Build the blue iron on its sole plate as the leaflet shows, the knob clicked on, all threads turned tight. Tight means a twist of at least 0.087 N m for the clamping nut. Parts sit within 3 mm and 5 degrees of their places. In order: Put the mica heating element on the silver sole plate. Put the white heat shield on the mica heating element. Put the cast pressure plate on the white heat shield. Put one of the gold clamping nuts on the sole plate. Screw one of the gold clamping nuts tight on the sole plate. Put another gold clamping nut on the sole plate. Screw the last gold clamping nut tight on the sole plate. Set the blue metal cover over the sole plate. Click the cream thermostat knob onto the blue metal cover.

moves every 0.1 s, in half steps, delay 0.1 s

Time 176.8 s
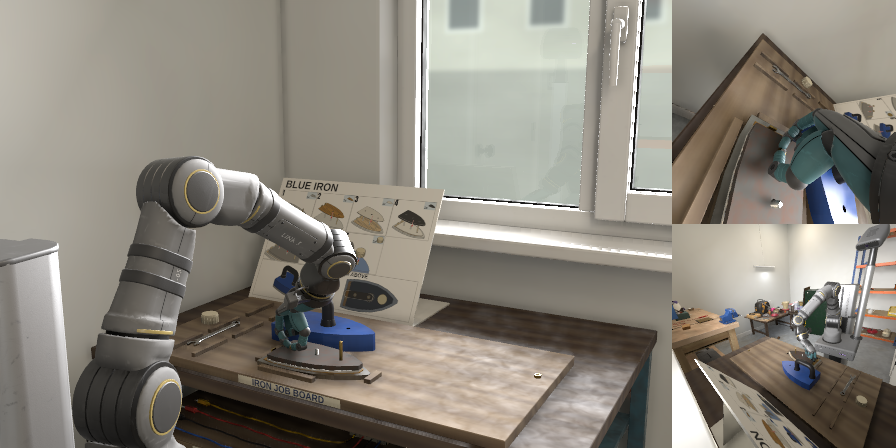C511 R480615553500600499456501590000t515529590i516545591m505538553e448532476

R508498497500618500500t501509496i502491495
R508496497503602499500
R507496499503590499500
R507496499503582499500
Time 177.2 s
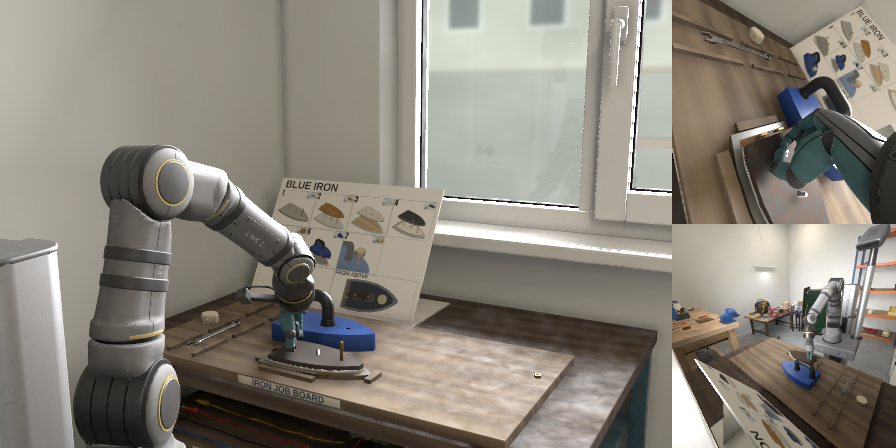C511 R480615553500600498517502599000t516531589i516545591m505538553e443529468

R507496499503576499500
R507496499503572499500
R508496497503576499500e478502510
R510496498501592498500
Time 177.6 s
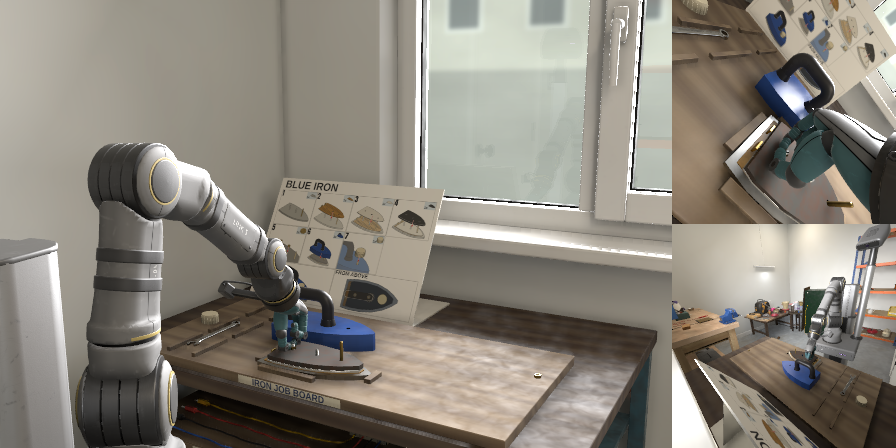C511 R479615553499600499554501584000t516531589i516544591m506538553e441529467

R510496496502610496500
R511494494500628496500t499507497i501492496
R511494494500642494500
R510494491498650495500i501492496
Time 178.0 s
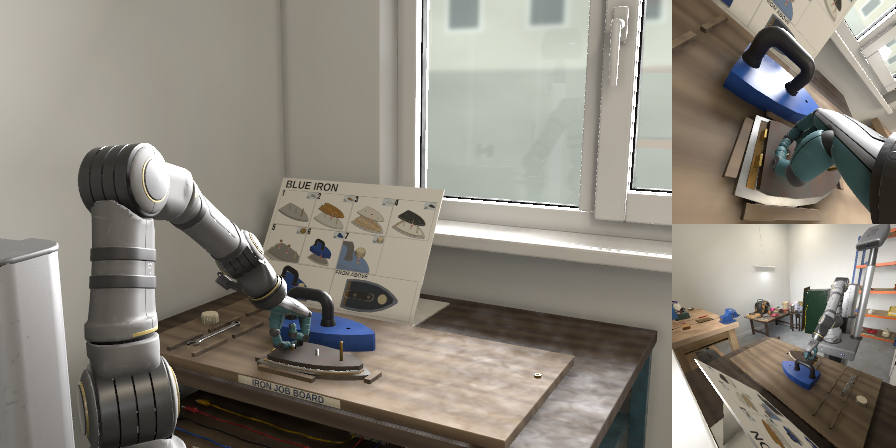C511 R480615553498600500590502543000t517533589i517542591m505538553e433531476

R506496492498654495500t500509496i501492495
R504496491497654497500i501492494
R500498489498652499500t500510495
R495498491498618499500
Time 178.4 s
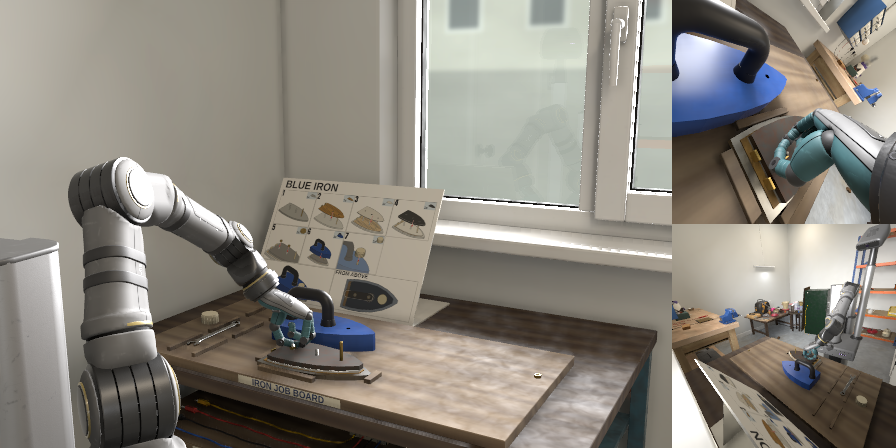C511 R481615553500600501594500466000t517533590i516541592m506538553e426541493

R495498491497574501500
R494498493
hold
hold
